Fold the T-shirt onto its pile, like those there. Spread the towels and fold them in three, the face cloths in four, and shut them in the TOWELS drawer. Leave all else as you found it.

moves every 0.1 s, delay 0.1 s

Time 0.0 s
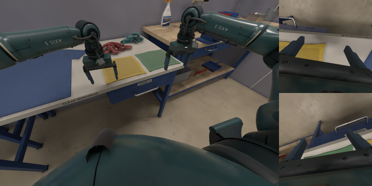C547 R555571366501600500404501471110e609527314 L460578347500600500405500470110e412523289 E483548

hold
E509498
E533494
E566487
E600480
E624475
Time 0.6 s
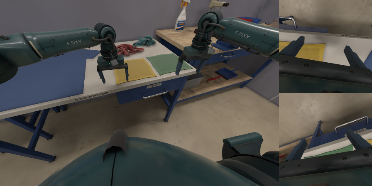C546 R576572356501600500401501487110e620528296 L479579353500600500401500486110e423524303 E492546

E636473
E632474
E613478
E583484
hold
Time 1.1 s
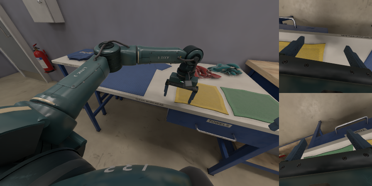C538 R637574283501600500414501551110e634530209 L559581341500600500414500550110e484526338 E531538

hold
hold
hold
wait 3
R500499500 L500499500
R500496500e500496500 L500496500e500496500
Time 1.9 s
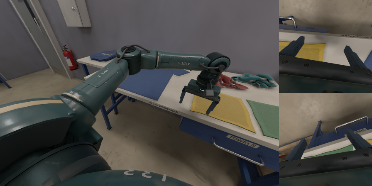C537 R642575268501600499420501561110e631531195 L571581334500600500420500560110e496527339 E537537

R500491500e500491500 L500491500e500491500
R500486500e500485500 L500486500e500486500
R500482500e500482500 L500482500e500482500
R500477500e500479500 L500477500e500479500
R500473500e500477501 L500473500e500476499
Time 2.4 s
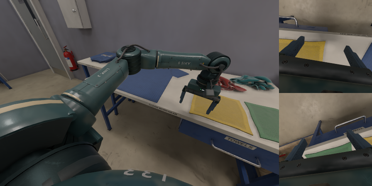C537 R642574268501600500420501561110e631530195 L571581334500600500420500560110e496526339 E537537

R500477500e500479501 L500477500e500478500
R500479500e500479500 L500479500e500479500
R500480500e500479500 L500480500e500479500
R500480500e500480500 L500481500e500480500
R500480500e500480500 L500480500e500480500
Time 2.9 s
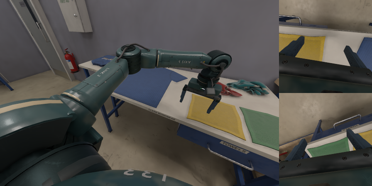C537 R642573268501600500420501561110e631530195 L571580334500600500420500560110e496526339 E537537

R500479500e500479500 L500479500e500479500
R500480500e500479500 L500479500e500479500
R500479500e500479500 L500479500e500479500
R500480500e500480500 L500480500e500480500
R500480500e500480500 L500480500e500480500
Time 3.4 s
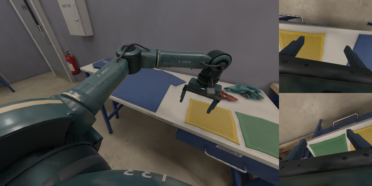C537 R642573268501600499420501561110e631530195 L571580334500600500420500560110e496526339 E537537

R500479500e500479500 L500479500e500479500
R500479500e500479500 L500479500e500479500
R500479500e500480500 L500480500e500480500
R500481500e500481500 L500481500e500481500
R500482500e500481500 L500482500e500481500
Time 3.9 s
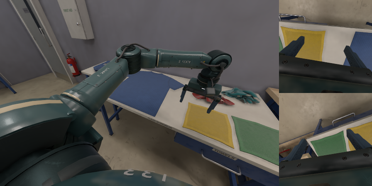C537 R642573268501600499420501561110e631530195 L571580334500600500420500560110e496526339 E537537

R500482500e500481500 L500482500e500481500
R500481500e500481500 L500481500e500481500
R500481500e500481500 L500481500e500481500
R500483500e500481499 L500482500e500482500
R500487500e500483499 L500486500e500484501
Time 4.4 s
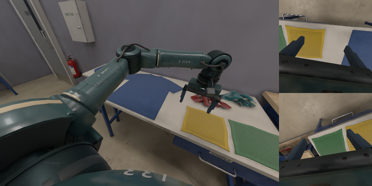C537 R642573268501600499420501561110e631530195 L571580334500600500420500560110e496526339 E537537

R500491500e500488499 L500492500e500489501
hold
hold
L500499500
R500499500
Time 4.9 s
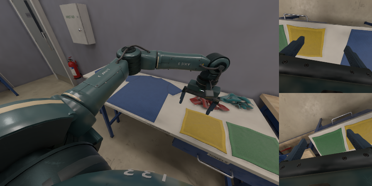C537 R642575268501600499420501561110e631531195 L571582334500600500420500560110e496527339 E537537

hold
hold
B500501500
B501503500
B501506501
B502508501
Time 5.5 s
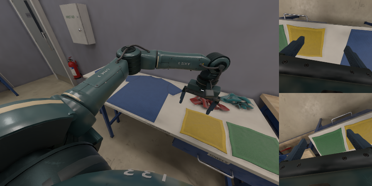C537 R642575268501600500420501561110e631531195 L571581334500600500420500560110e496527339 E537537

B502510502
B503512502
B503514502
B503517502
B504519503
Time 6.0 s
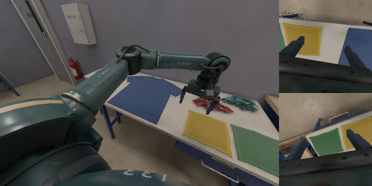C537 R642575268501600500420501561110e631531195 L571581334500600500420500560110e496527339 E537537

B504521503
B505522503
B505524503
B505526504
B505527504
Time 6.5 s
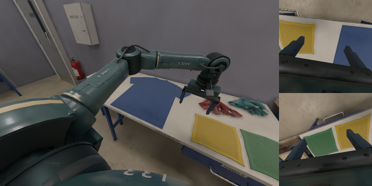C537 R642575268501600500420501561110e631531195 L571581334500600500420500560110e496527339 E537537

B506529504
B507531504
B507533505
B507533505
B507534505
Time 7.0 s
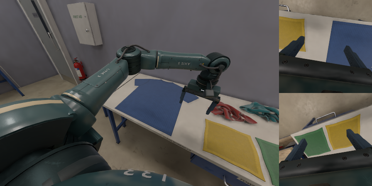C537 R642575268501600499420501561110e631530195 L571582334500600500420500560110e496527339 E537537

B507536505
B508537505
B508539506
B508539506
B508539505
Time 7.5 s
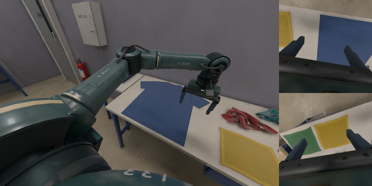C537 R642575268501600499420501561110e631531195 L571581334500600500420500560110e496527339 E537537

B508539505
B508540506
B509541506
B509542506
B508542506
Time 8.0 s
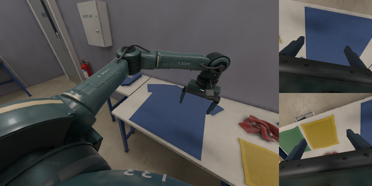C537 R642575268501600499420501561110e631531195 L571581334500600500420500560110e496527339 E537537

B508540506
B508540506
B509541506
B509541506
B508539505
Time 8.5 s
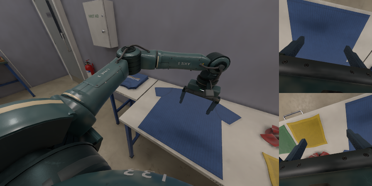C537 R642575268501600500420501561110e631531195 L571581334500600500420500560110e496527339 E537537

B508539505
B508538505
B508538506
B507537506
B507535505
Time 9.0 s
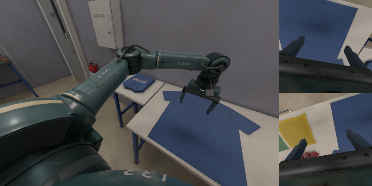C537 R642575268501600499420501561110e631531195 L571581334500600500420500560110e496527339 E537537

B507533505
B507532505
B506531504
B506530504
B506528504
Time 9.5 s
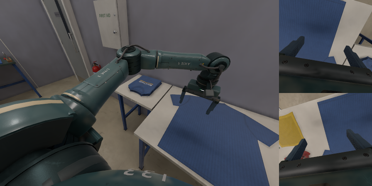C537 R642575268501600499420501561110e631530195 L571581334500600500420500560110e496527339 E537537

B506527504
B505525503
B505523503
B504521503
B504519503
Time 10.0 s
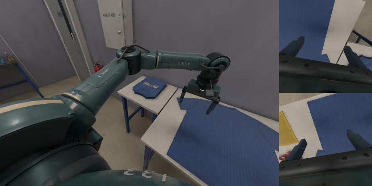C537 R642574268501600499420501561110e631530195 L571581334500600500420500560110e496527339 E537537

B503516503
B503515502
B503513502
B503511501
B502508501
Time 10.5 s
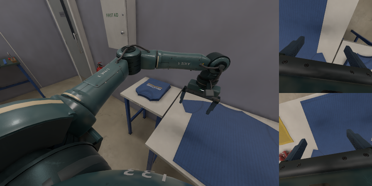C537 R642574268501600499420501561110e631531195 L571581334500600500420500560110e496527339 E537537

B501506501
B500504501
hold
hold
hold
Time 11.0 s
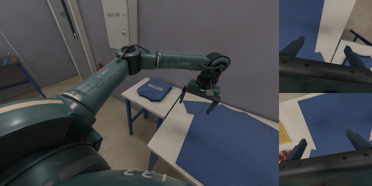C537 R642574268501600499420501561110e631530195 L571581334500600500420500560110e496527339 E537537

hold
B502499495
B505496486
B510492475
B514487465
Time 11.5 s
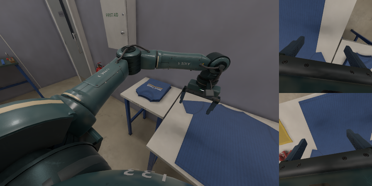C537 R642574268501600499420501561110e631530195 L571581334501600500420500560110e497527339 E537537

B518484455
B521481446
B523479439
B526476432
B527474427
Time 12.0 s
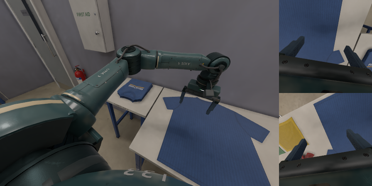C537 R642574268501600499420501561110e631530194 L571581334500600500420500560110e496527339 E537537

B529473424
B530472421
B530471420
B530471419
B528473423
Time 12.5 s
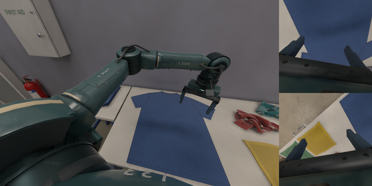C537 R642574268501600499420501561110e631530194 L571581334500600500420500560110e496527339 E537537

B527474427
B526475432
B524478438
B521481444
B518484453
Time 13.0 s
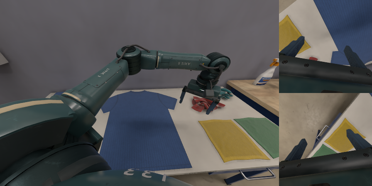C537 R642575268500600500420501561110e631531195 L571582334500600500420500560110e496527339 E537537

B515487462
B511491473
B506495484
hold
hold
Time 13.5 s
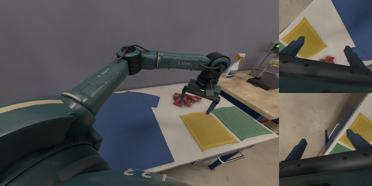C537 R642575268500600500420501561110e630531195 L571582334500600500420500560110e496527339 E537537

hold
hold
hold
hold
hold
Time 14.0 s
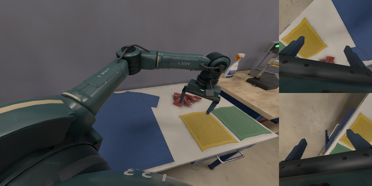C537 R642575268501600499420501561110e631530195 L571581334500600500420500560110e496527339 E537537

hold
R500504500e500504500 L500504500e500504500
R500511500e500511500 L500511500e500511500
R500518500e500518500 L500518500e500518500
R500523500e500522500 L500523500e500522500
R500527500e500524499 L500527500e500525500
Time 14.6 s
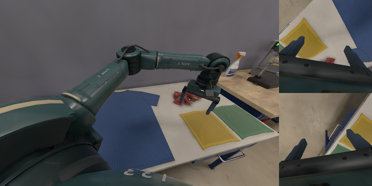C537 R642575268501600499420501561110e631529195 L571582334500600500420500560110e496526339 E537537

R500528500e500524499 L500527500e500525500
R500524500e500523500 L500524500e500523500
R500522500e500523500 L500522500e500522500
R500522500e500523500 L500522500e500522500
R500523500e500523500 L500523500e500523500
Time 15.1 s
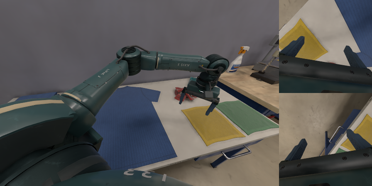C537 R642576268501600500420501561110e631530195 L571583334500600500420500560110e496526339 E537537

R500522500e500522500 L500522500e500523500
R500521500e500522500 L500521500e500522500
R500521500e500522500 L500521500e500522500
R500519500e500521500 L500519500e500520500
R500514500e500518501 L500514500e500517499
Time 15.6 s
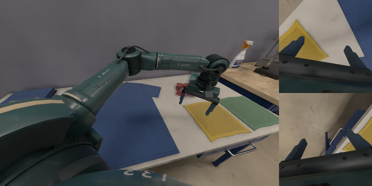C537 R642576268501600499420501561110e631530195 L571583334500600500420500560110e496526339 E537537

R500507500
R500501500 L500501500
hold
hold
hold
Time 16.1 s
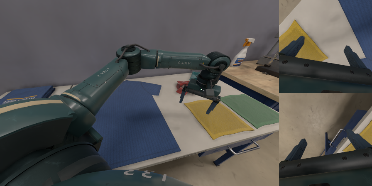C537 R642574268501600500420501561110e631530195 L571581334500600500420500560110e496526339 E537537

R497501501500503500500 L499501502500497500500
R494500501500506500500 L497500505500494500500
R490500502500509500500 L494500509500490500500
R488500503500512500497 L492499512500487500496
R485501505500515500500 L491499514500485500500
